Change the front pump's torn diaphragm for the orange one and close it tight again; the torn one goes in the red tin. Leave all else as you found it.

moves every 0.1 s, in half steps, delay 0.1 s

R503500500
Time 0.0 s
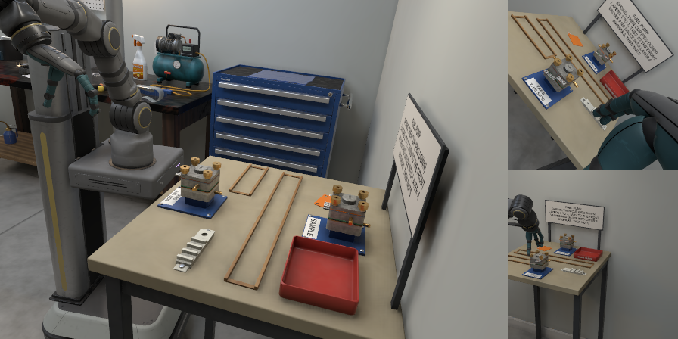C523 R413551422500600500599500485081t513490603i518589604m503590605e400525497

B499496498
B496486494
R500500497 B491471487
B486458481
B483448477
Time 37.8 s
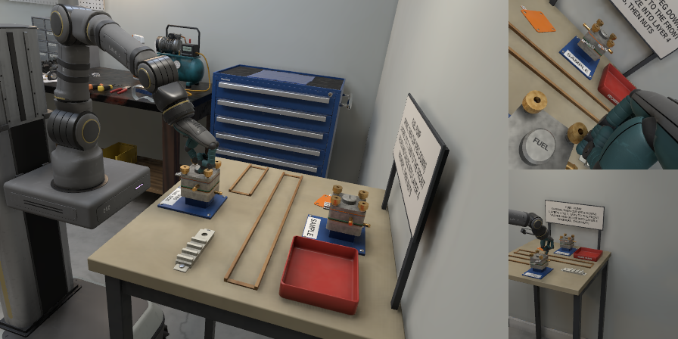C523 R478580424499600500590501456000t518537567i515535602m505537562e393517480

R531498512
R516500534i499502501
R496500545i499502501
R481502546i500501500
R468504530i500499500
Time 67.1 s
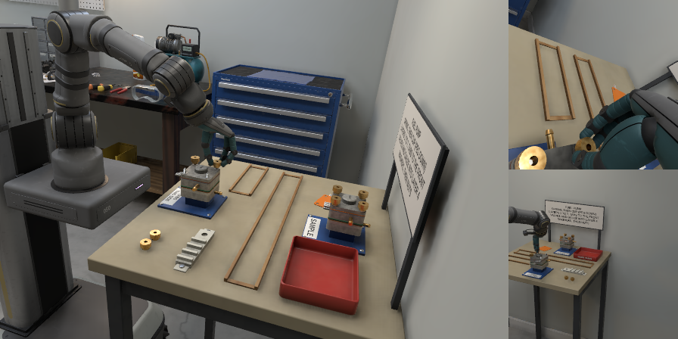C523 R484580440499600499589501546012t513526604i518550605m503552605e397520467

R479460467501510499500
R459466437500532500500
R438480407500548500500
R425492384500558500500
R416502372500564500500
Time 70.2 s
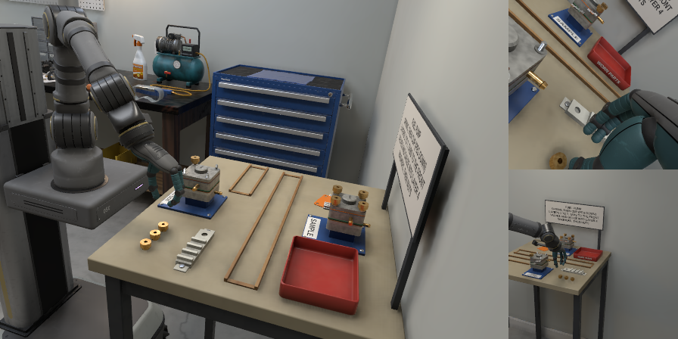C523 R462588407500600500591500459028t512519604i517559605m503560605e391518474

R531434614500556500500e479500606
R537466634500556500500
R538486641500556500500
R537502634500552500500
R531514617501548499500
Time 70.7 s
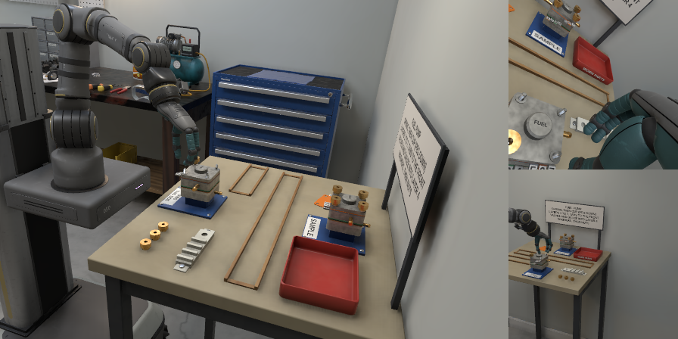C523 R468574430500600500567500426028t512519604i517559605m504560605e387518493

R522526581501534499500
R513534546
R505530517
hold
hold
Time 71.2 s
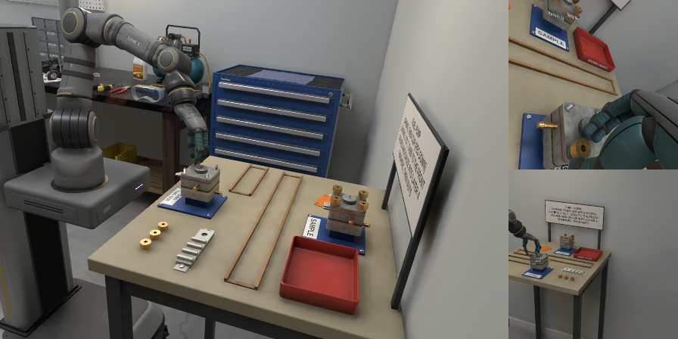C523 R472579444500600500553500415028t512519604i517559605m504560605e388520503

hold
hold
R501500499t501503500i500497500m500497500
R501502499t501505500i500494500m500495500
hold
R501504499t500504500i500494500m500495500
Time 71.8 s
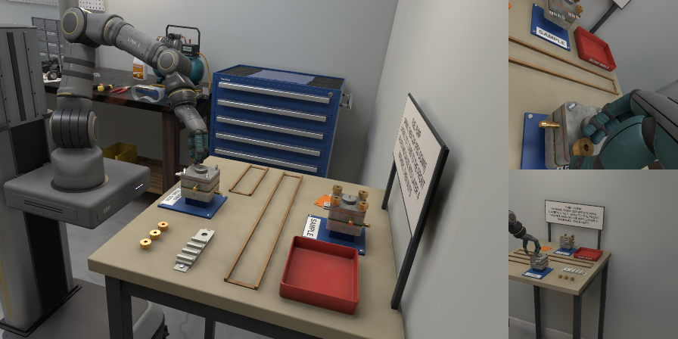C523 R472580444500600500553500415024t513521604i517557606m504558605e388520503

R501504499500490500500t500504500i500494500m500495500
R501502499500472500500i500494500m500495500
R499500499500436500500t500499500i500499500m500495500
R499500499500402500500t500502500i500497499m500499500
R499500499500378500500t500506498i500495498m500499499
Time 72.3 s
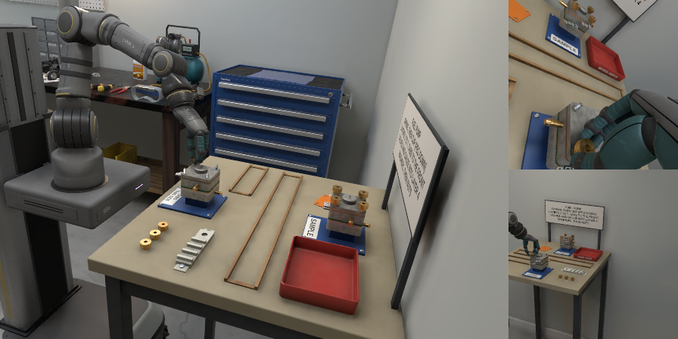C523 R472580444500600500568500427015t513524605i518551606m504551606e386520501

R497502497500366500500t501511497i500492497m500498498
R497502497500360500500t501511497i500491497m500496498
R499500496499354499500
R499494496500376497500
R502484496500418497500
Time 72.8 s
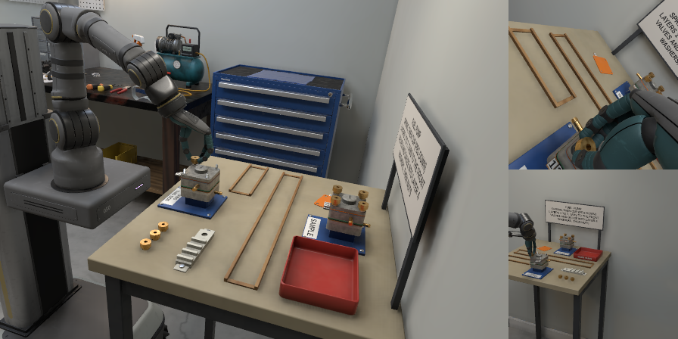C523 R471580444498600500600502508012t513527604i519550605m504552605e384517486

R499470484500466497500
R494460467500502500500
R484464432500526500500
R475476396500542500500
R469502369500554500500
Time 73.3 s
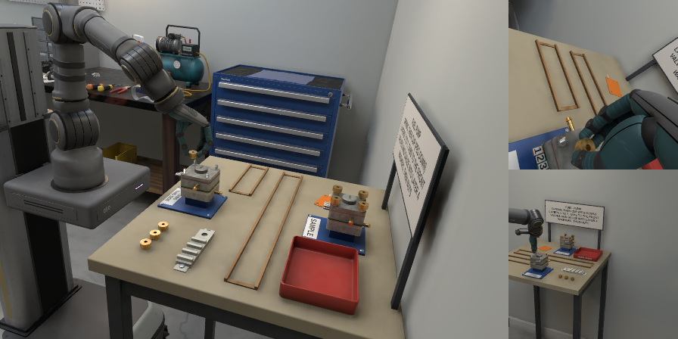C523 R470575438500600500597500525012t513526604i519549605m504552605e388517480

R466532361500560500500
R471572381500562500500
R481610416500562500500
R488628453500554500500
R493624479499540501500
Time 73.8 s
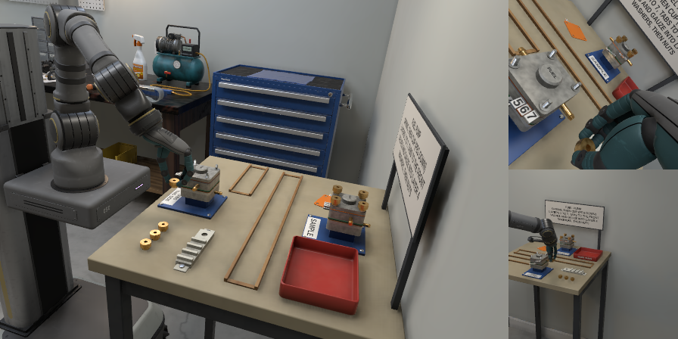C523 R465586415500600500599500485012t513526604i519549605m504552605e391518475

R496600493
R499572499499510501500
R500544500
hold
hold
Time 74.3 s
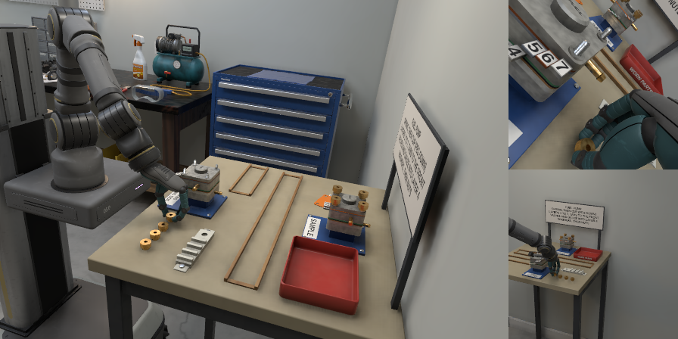C523 R464602414499600500596501472012t513526604i519549605m504552605e394518472

hold
hold
Rt501507498i499495498m500497499
R503502500t500502500i500499500m500499500
Rt500499500i500501500m500501500
